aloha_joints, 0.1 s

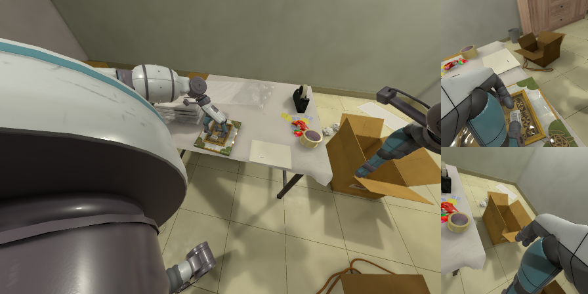R joints 113 27 -73 120 -133 103 -99, 679 53 281, 0 0 -100, 100 0 0, 119, tips 21 -14 152, 30 130 154, 6 130 155. L joints -25 71 40 106 117 -59 -57, 432 540 30, -19 -20 -96, -68 73 -1, 14, tips 24 -33 135, 26 -81 135, 9 -54 93. Torso joints 288. Camera 211 66 610, 29 54 -79, 88 -47 0
[-0.431, 1.236, 0.694, 1.848, 2.037, -1.030, -0.988, 0.12, 0.024, -0.033, 0.135, 0.026, -0.081, 0.135, 0.009, -0.054, 0.093, 1.973, 0.464, -1.268, 2.086, -2.313, 1.793, -1.729, 1.00, 0.021, -0.014, 0.152, 0.030, 0.130, 0.154, 0.006, 0.130, 0.155, 0.288]

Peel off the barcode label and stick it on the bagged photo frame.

[-0.424, 1.280, 0.674, 1.898, 2.020, -0.966, -0.901, 0.16, 0.024, -0.030, 0.134, 0.025, -0.084, 0.135, 0.009, -0.054, 0.093, 1.972, 0.464, -1.269, 2.084, -2.313, 1.791, -1.730, 1.00, 0.021, -0.014, 0.152, 0.030, 0.130, 0.154, 0.006, 0.130, 0.155, 0.288]
